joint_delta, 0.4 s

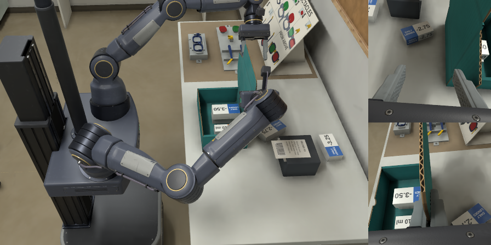R joints 30 71 99 64 131 -85 -50, 574 -67 214, -1 82 -57, 100 1 0, 3. L joints 2 51 -14 39 41 96 81, 631 172 184, 0 -76 -65, -100 0 0, 66. Torso joints 447. Base. Camera 324 -942 1025, 2 68 -73, 100 -4 -1

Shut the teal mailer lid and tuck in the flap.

R500501500500500500499498 L489434498629493451456500 B500500500
